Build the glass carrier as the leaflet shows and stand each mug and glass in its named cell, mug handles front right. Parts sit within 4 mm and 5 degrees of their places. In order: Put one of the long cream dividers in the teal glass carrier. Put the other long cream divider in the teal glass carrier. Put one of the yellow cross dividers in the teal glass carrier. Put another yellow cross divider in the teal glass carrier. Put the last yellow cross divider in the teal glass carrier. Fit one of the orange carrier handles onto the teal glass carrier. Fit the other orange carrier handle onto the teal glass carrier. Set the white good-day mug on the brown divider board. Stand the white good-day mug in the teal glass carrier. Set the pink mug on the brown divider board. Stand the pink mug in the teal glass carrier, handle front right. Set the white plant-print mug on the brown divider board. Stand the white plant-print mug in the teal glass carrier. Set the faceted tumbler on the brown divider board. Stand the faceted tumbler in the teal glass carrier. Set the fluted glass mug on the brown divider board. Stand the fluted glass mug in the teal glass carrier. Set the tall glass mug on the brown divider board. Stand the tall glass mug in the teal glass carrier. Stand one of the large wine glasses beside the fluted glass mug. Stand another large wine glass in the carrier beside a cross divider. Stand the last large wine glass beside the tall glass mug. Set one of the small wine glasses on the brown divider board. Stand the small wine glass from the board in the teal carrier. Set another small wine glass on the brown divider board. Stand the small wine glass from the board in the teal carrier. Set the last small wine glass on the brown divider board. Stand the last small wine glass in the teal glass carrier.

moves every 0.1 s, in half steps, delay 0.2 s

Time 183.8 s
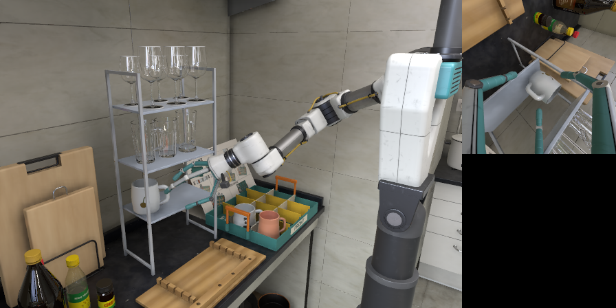C518 R458614506417556505444417504109t500439699i552530699m447531699e589553554

R452520534
R455516525
R457512516
R460504505
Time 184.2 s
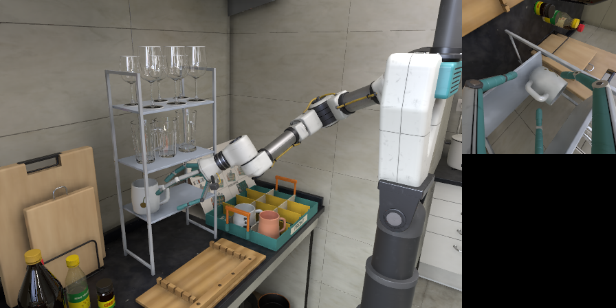C518 R449618512417556505444417504109t500439699i552530699m447531699e586554551

R459500499
R460498497
R460498495
R464498496
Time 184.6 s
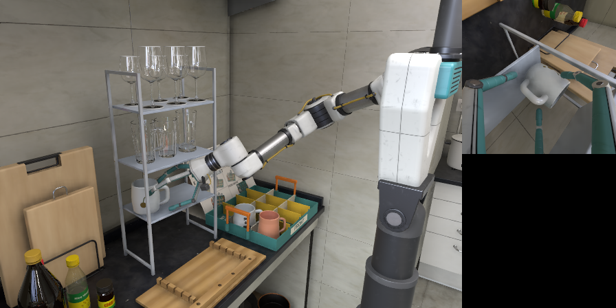C518 R441619513417556505444417504109t500439699i552530699m447531699e581554547

R470498497
R483498496
R493496496
hold
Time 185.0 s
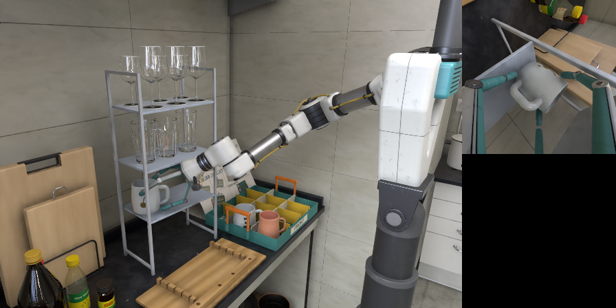C518 R436619513417556505444417504109t500439699i552530699m447531699e577554544

Rt500503500i497499500m503498500
Rt500505500i495497500m505497500
Rt500505500
Rt500505500i495497500m505497500
Rt500505500i499500500m501500500
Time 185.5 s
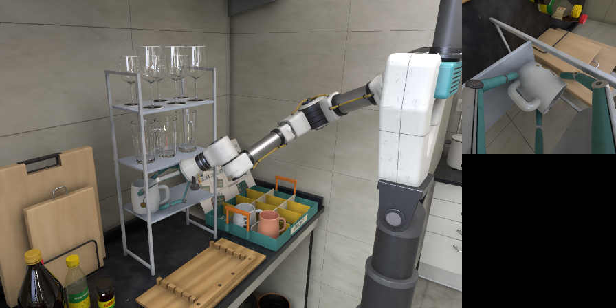C518 R436619513417556505444417504101t500443699i550529699m450529699e577554544

Rt500505500
Rt500506500i491495500m509495500
Rt500516499i476486498m524486498
hold
Rt500515498i476488497m524488497
Rt500514498i476489497m526488497
